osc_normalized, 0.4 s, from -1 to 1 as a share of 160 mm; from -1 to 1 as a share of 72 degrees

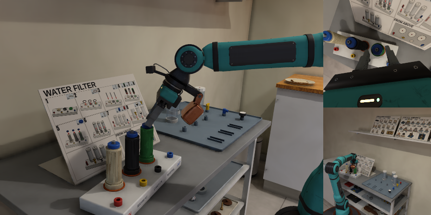R 506 229 175, 41 29 -86, 57 -82 0, 45. Camera 10 891 461, 54 -79 -28, -82 -57 4

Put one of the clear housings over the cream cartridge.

[0.150, -0.331, 0.174, -0.010, 0.014, 0.109, -0.37]
